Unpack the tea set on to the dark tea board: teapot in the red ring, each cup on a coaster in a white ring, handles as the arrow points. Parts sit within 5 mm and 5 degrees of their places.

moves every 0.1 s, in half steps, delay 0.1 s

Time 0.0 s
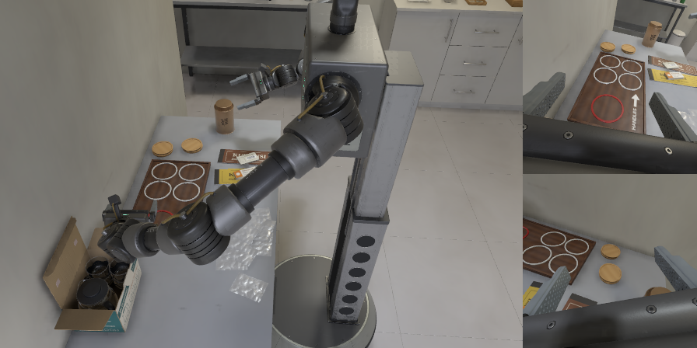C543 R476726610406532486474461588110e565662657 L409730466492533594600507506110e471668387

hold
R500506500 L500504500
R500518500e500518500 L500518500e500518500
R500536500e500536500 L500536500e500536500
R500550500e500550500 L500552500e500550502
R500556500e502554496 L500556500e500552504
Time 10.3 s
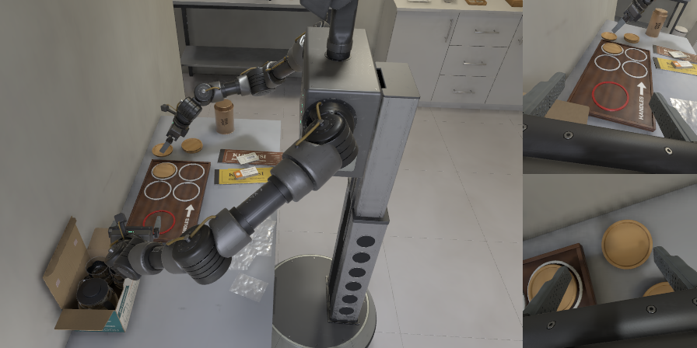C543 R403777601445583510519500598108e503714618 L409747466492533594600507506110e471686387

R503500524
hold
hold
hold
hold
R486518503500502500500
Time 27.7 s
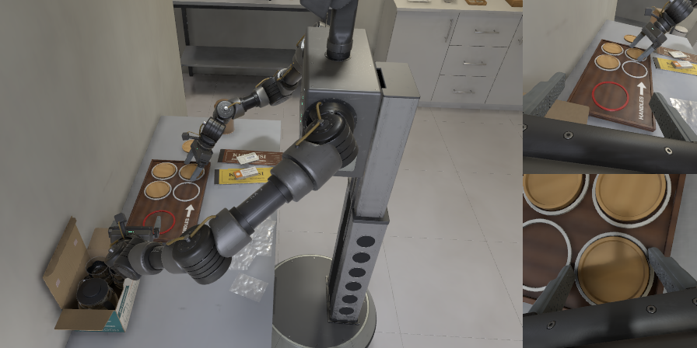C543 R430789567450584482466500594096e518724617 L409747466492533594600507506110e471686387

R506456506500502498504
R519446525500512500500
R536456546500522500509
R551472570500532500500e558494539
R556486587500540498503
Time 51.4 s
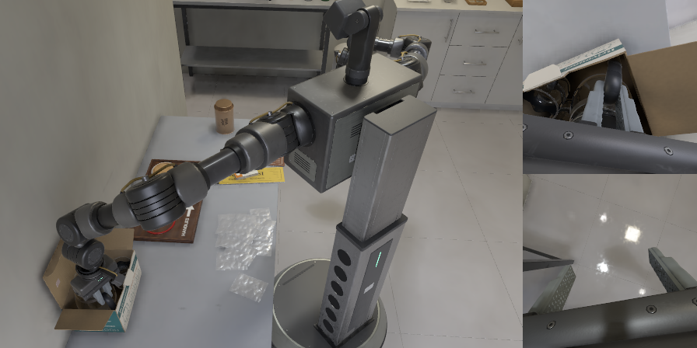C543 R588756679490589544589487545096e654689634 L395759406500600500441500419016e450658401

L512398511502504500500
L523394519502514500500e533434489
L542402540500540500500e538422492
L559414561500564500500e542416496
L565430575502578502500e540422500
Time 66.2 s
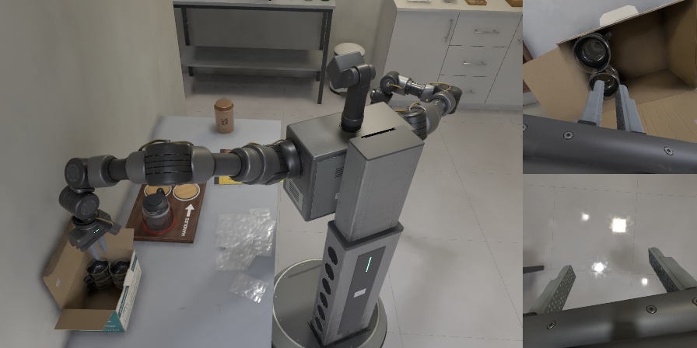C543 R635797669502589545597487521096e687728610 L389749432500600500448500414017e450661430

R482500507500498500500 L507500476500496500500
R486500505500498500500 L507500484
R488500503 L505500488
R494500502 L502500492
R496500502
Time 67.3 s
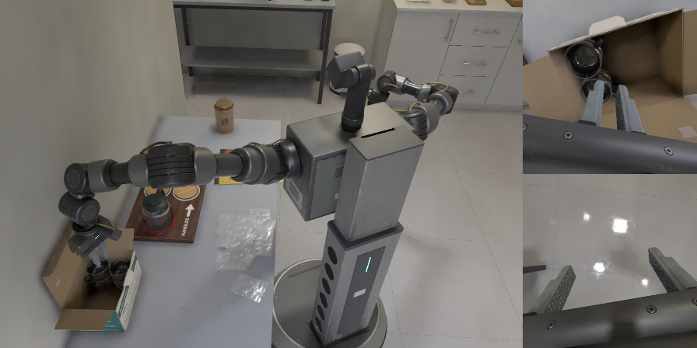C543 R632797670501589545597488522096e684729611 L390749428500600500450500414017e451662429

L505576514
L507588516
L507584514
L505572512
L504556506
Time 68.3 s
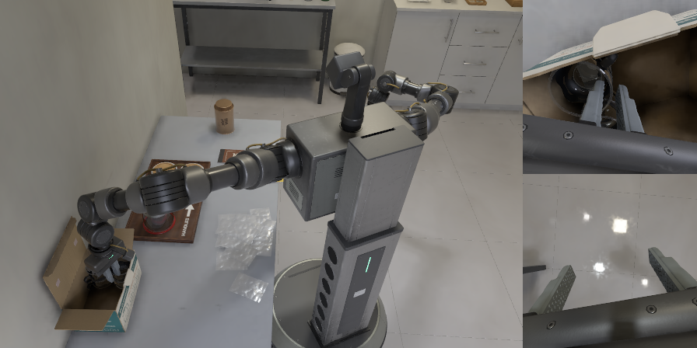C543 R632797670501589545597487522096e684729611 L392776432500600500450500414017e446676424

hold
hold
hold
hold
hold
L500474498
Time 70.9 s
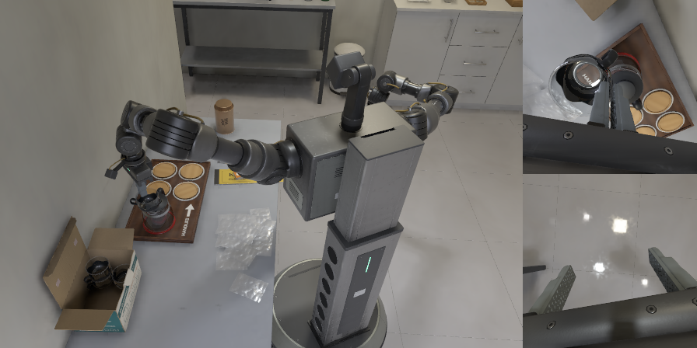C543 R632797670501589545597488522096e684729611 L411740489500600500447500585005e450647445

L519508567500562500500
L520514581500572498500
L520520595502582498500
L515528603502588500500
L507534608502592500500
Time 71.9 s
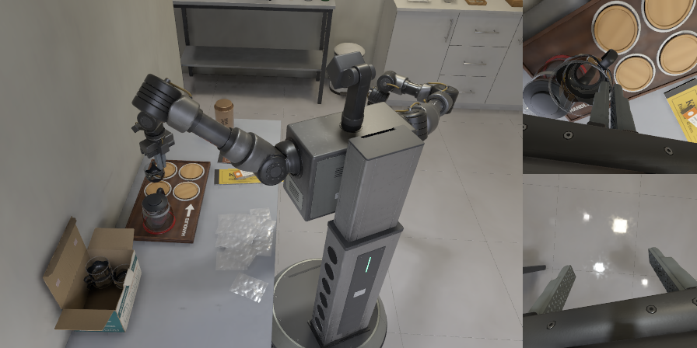C543 R632797670501589545597487522096e684729611 L413756537501600499576500564005e433652491

L486586545502536500500
L489574520502518502500
L494556506
L498528500
hold
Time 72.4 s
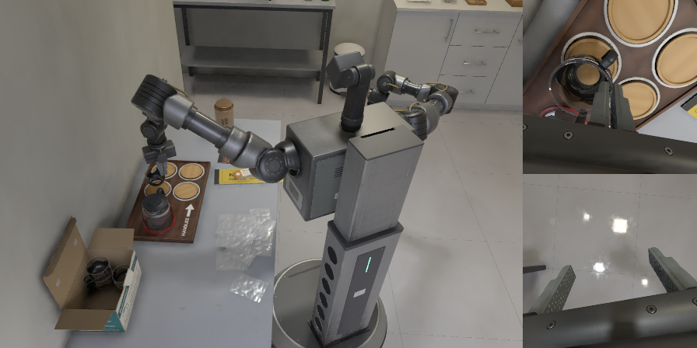C543 R632797670501589545597487522096e684729611 L410774545500600500589500545005e428662502

L500500500
L498498500500500500500
hold
hold
L500516500
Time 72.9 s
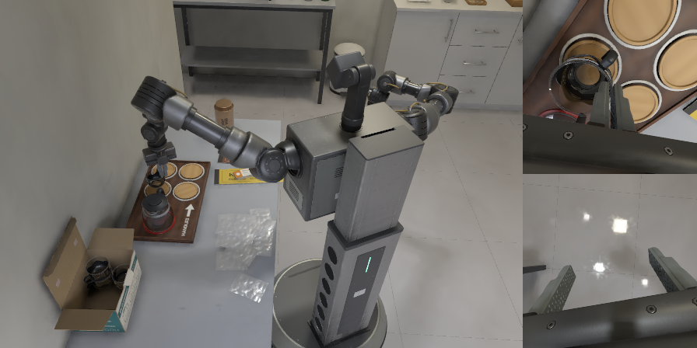C543 R632797670501589545597487522096e684729611 L410775545500600500589500545005e428662502

L498532502500498500500
L498538502
L498530500502498500511
hold
L500502498500500500500
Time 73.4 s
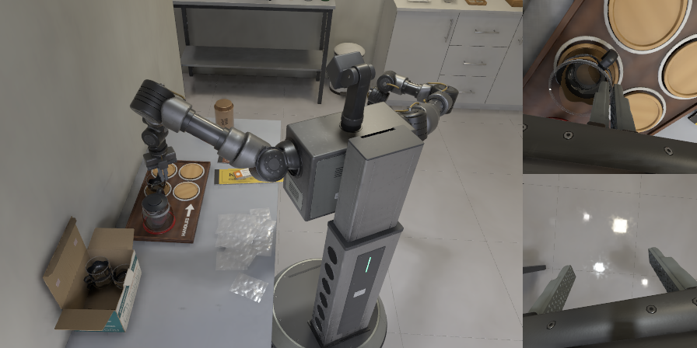C543 R632797670501589545597487522096e684729611 L410782546500600500589500546005e425666503

L500500500
hold
hold
hold
L500476498
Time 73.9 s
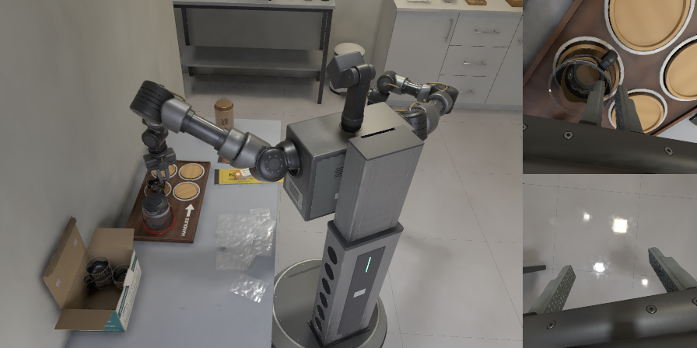C543 R632797670501589545597487522096e684729611 L410782546500600500589500546016e425666504

L500452496500494500500
L501428486500480500500
L503420472500462500500
L502432456500442500500
L501450442500426500500
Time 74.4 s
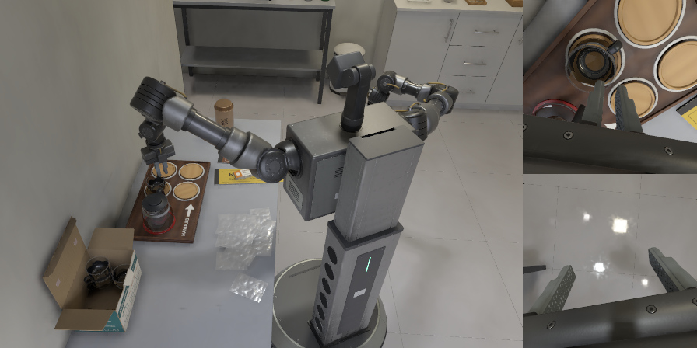C543 R632797670501589545597488522096e684729611 L410767542500600500579500562016e429657493

L497468434500416498500
L493472428498414500500
L491476424498412500500
L490476421498414500500e512500422
L486478419500412500500e516500423
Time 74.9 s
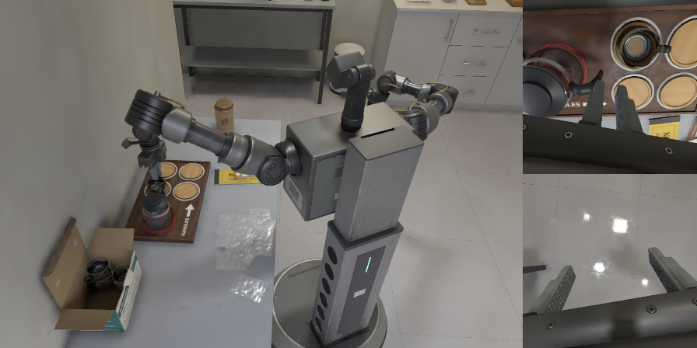C543 R632797670501589545597488522096e684729611 L409759524500600501516499599016e431657471

L482478413498412500500
L478480409498412500500
L478480411498416500500
L480484419500424500500
L481486427500434500500
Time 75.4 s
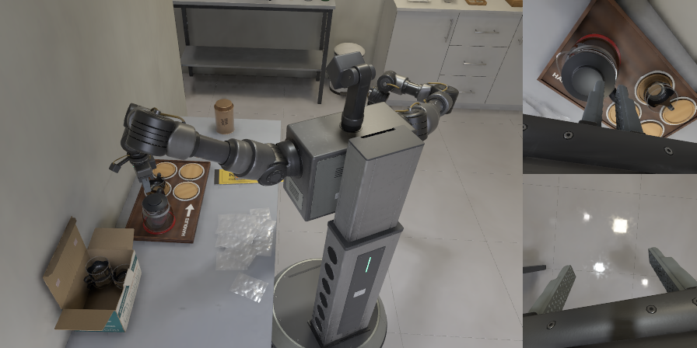C543 R632797670501589545597488522096e684729611 L405754502500600500443500582016e437658452

L485488433498444500500
L485488433498444500500
L483488425498436500500
L480488411500426500500
L479488399500418500500
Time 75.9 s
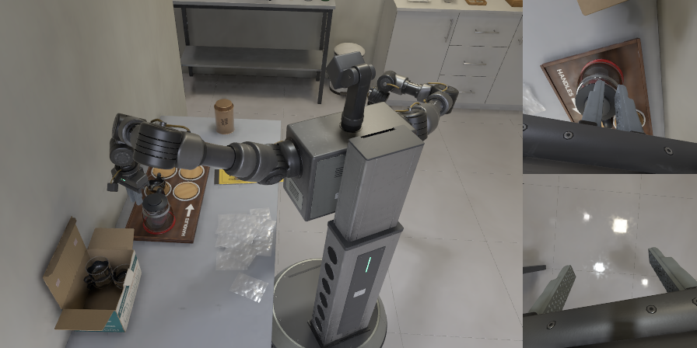C543 R632797670501589545597488522096e684729611 L401751483500600500408500540016e444658441

L479490393500414500500
L479490395498414500500
L481492395498412500500
L483494397498412500500
L483496395500412500500
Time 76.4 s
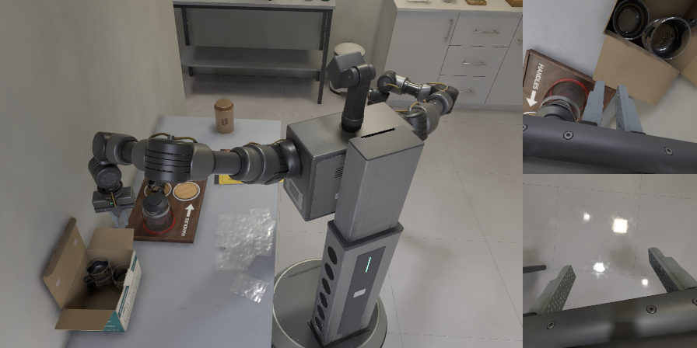C543 R632797670501589545597488522096e684729611 L396748456500600500407500464016e451660430

L485498399500414500500
L486502403498416500500
L490516419498424500500
L493530436498436500500
L496538464500462500500
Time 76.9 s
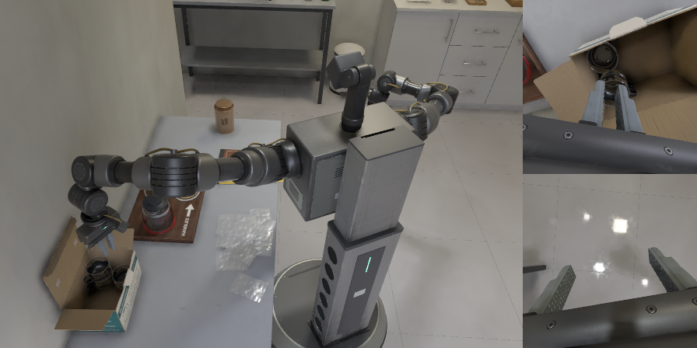C543 R632797670501589545597488522096e684729611 L393750433500600501454501411016e453666424

L497538486500482500500
L498526498
hold
hold
hold
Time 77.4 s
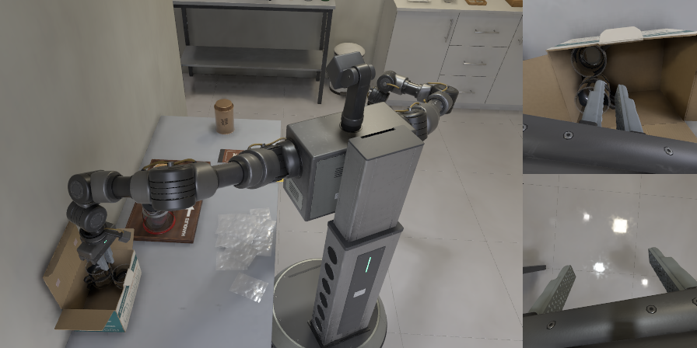C543 R632797670501589545597487522096e684729611 L392756429500600500466501406016e452670422

hold
L500518502
L502538504
L502560506
L502574508498500500500
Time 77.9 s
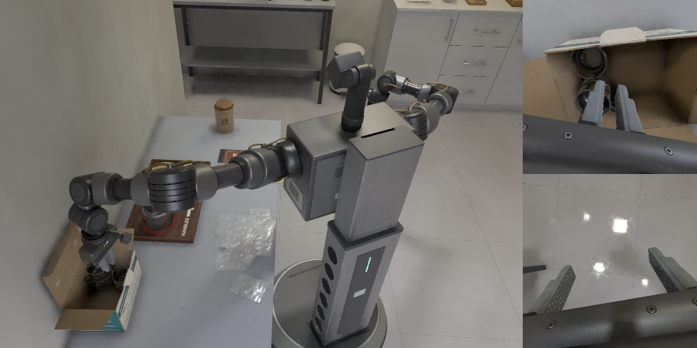C543 R632797670501589545597488522096e684729611 L393761430500600500465500406016e451674421

L502582508
L502580508
L502566506
L502554504
L500540502
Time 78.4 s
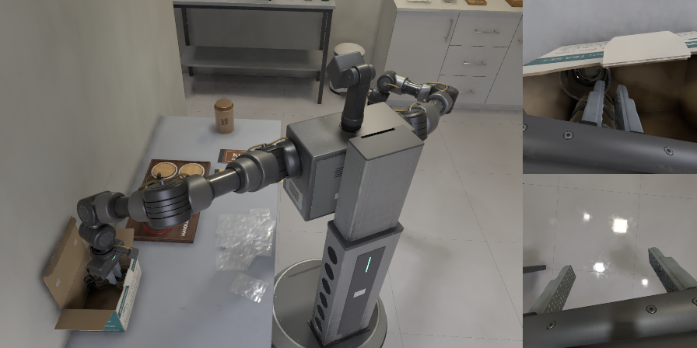C543 R632797670501589545597488522096e684729611 L393780432500600500465500406016e447684420

L500534502
L500518500
L500506500
hold
L502500500500500500484
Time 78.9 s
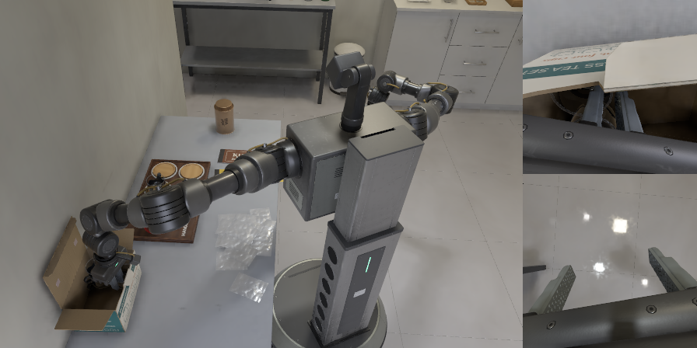C543 R632797670501589545597487522096e684729611 L393786432500600499465500406016e446686420

hold
L500500500
hold
hold
hold
L500474498
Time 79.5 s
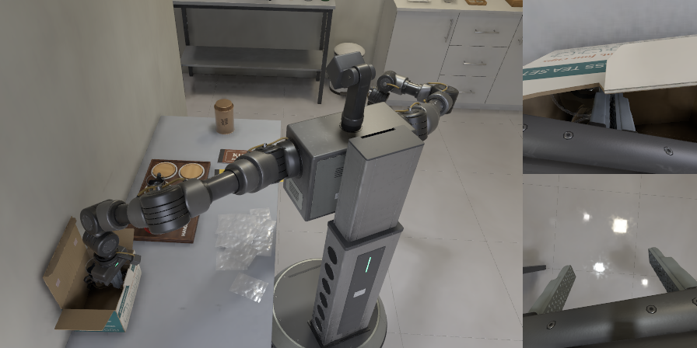C543 R632797670501589545597488522096e684729611 L393786432500600500465500406004e446686420

L500444498
L500410496
L500390494
L500374492
L500370494
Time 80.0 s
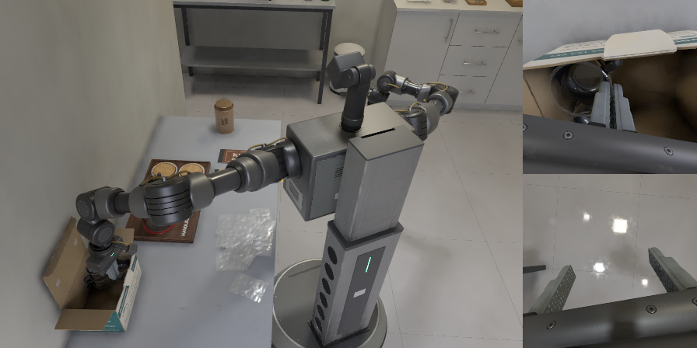C543 R632797670501589545597487522096e684729611 L393767431500600499465499406004e451673421

L500376500500508500500e521424531
L499388512500518500500e518420541
L502420538500540500500
L503452564500562498500
L506482588500580498500
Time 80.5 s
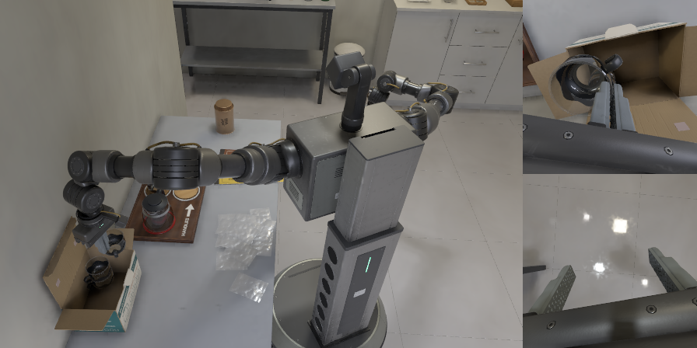C543 R632797670501589545597488522096e684729611 L393740435500600499448499415004e455657430

L511494603502588498500
L519500615502592500500
L527500619502592500500
L532504624500592500500
L535506618500584498500
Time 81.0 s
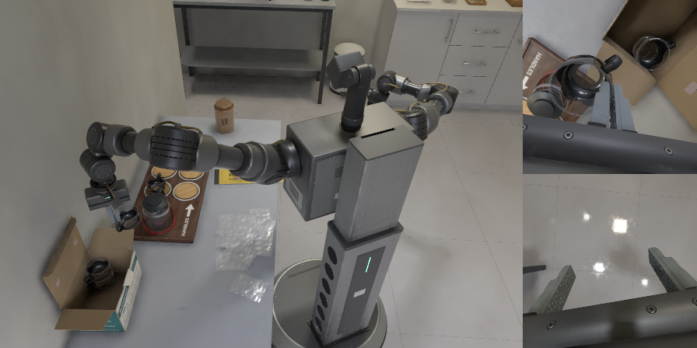C543 R632797670501589545597487522096e684729611 L397739463500600499403500477004e452651438

L533508602502572498500
L530506583502558498500
L529506575502552500500
L532508580502556500500e486490537
L540512596502570500500
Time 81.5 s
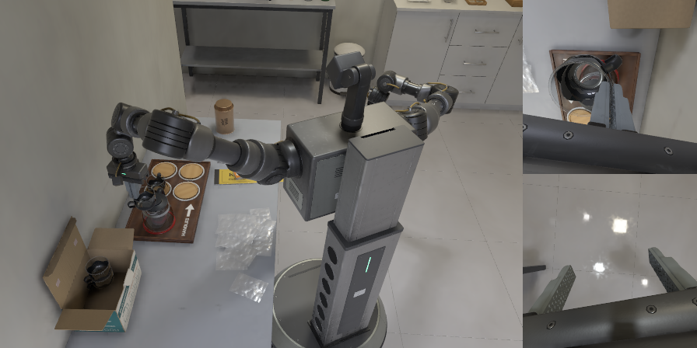C543 R632797670501589545597487522096e684729611 L405741487500600499406500534004e448649447

L547516608500582498500
L553522611500588498500
L553526605500592498500
L554526599502594500500
L554528593502592498500
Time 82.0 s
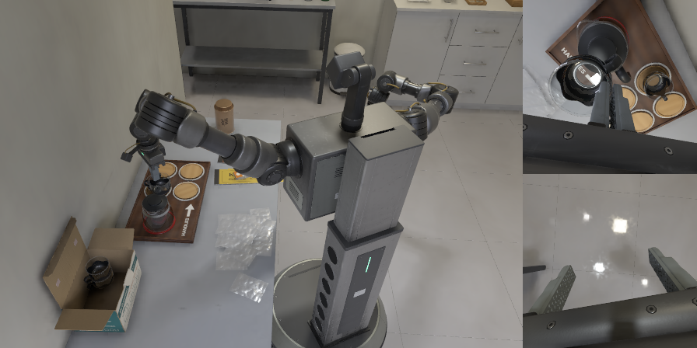C543 R632797670501589545597487522096e684729611 L417746514500600499455501589004e440647465

L554530587502592498500e484496581
L553532578500594498500e486500581
L549532572502592500500e485508573
L547534568502592500500e479522569
L541536560502588500500e477528565
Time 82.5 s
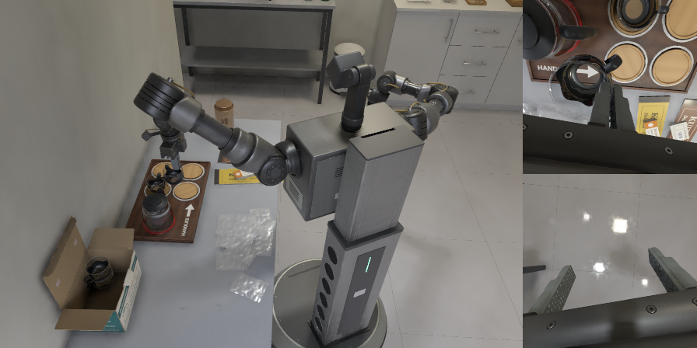C543 R632797670501589545597487522096e684729611 L430754535500600499536501593004e436648485

L538544552500580498500
L528564537500560498500
L517580523502540500500
L508576510502520500500
L502556502
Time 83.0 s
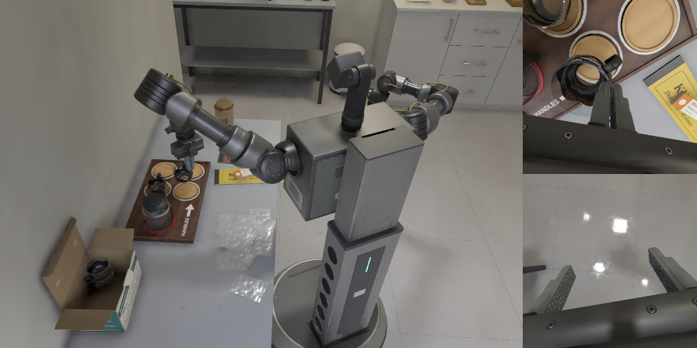C543 R632797670501589545597488522096e684729611 L437770545500600499580500560004e430658502

L500528498
L500508498
L500500500
hold
hold
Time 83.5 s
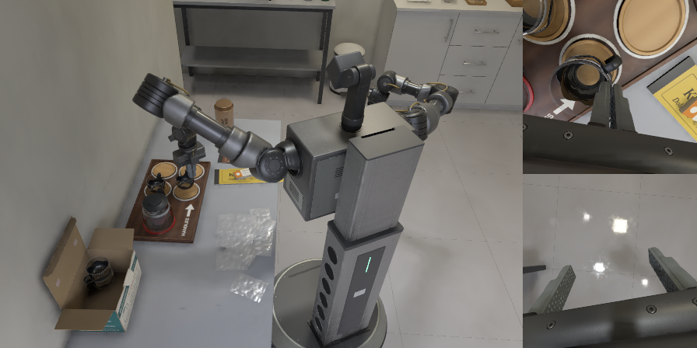C543 R632797670501589545597488522096e684729611 L437775545500600500580500560004e429660503

L498516500
L500530500500502500500
L500534498
L498526498502500500512
L500514500
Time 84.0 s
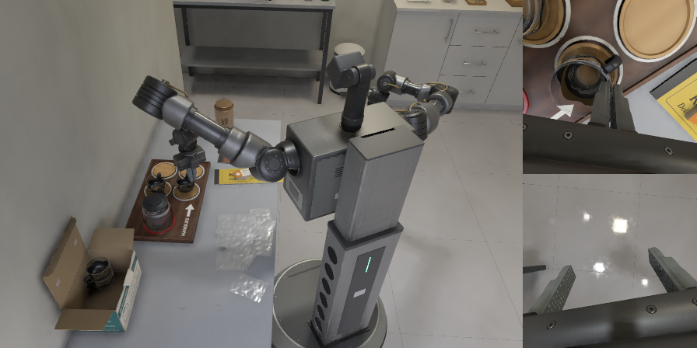C543 R632797670501589545597487522096e684729611 L437781545500600500581500559004e427664506

L500504500500500500500
hold
hold
hold
hold
L500474500
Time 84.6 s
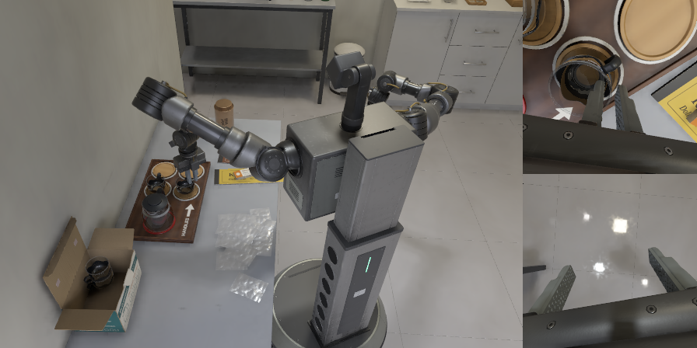C543 R632797670501589545597488522096e684729611 L437782545500600500581500559016e427665506

L498446498500498500500
L491420486502492502500
L479408467502482502500
L463414442502470502500
L447426422502456502500
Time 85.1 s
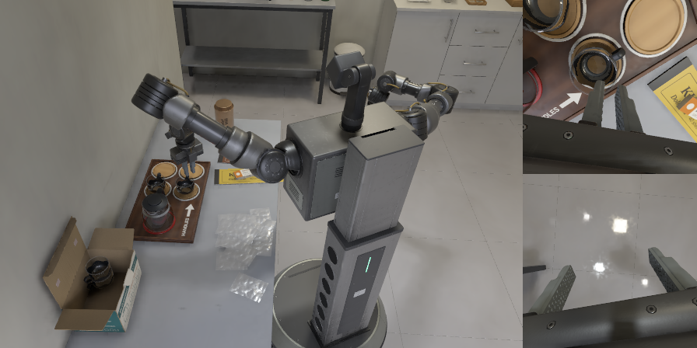C543 R632797670501589545597488522096e684729611 L434765541499600501575500566016e431654489

L438444405504448504500
L433452397504440506500e524496373
L437458391502438506500
L441458385500434506500
L449460382500432508500
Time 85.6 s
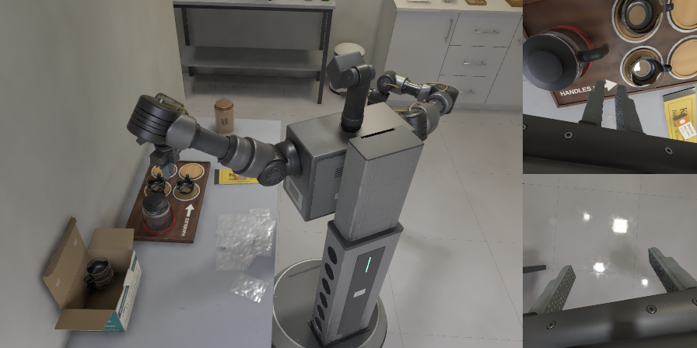C543 R632797670501589545597488522096e684729611 L419751516494600503536499593016e438653457

L455464378500432508500
L469470386498436508500
L479476399498444508500
L486482413498450506500
L490486421498456506500e532500459
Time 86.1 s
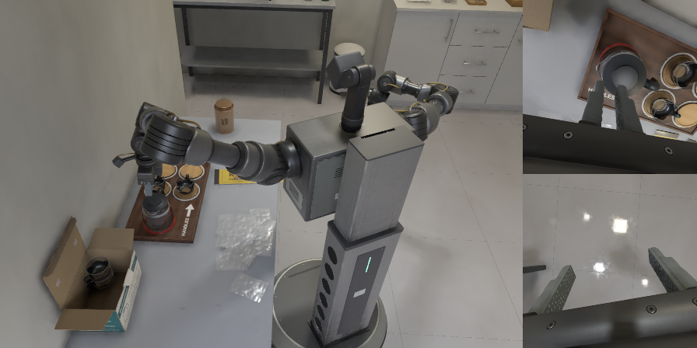C543 R632797670501589545597488522096e684729611 L411744488488599499482499598016e451651439

L486488409496446506500e530510455
L479492389496434508500e532510455
L472498375494424508500e528506465
L464504372492420508500e515506481
L454516376492420506500e498504500
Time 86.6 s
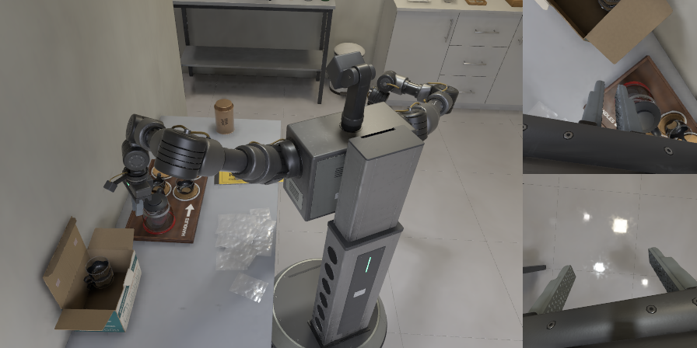C543 R632796670501589545597488522096e684729611 L407742461486598488433500574016e458653429

L445526381492422506500e480510509
L443540395492428504500
L446552417492442504500
L458554452494464502500
L473546483496484502500
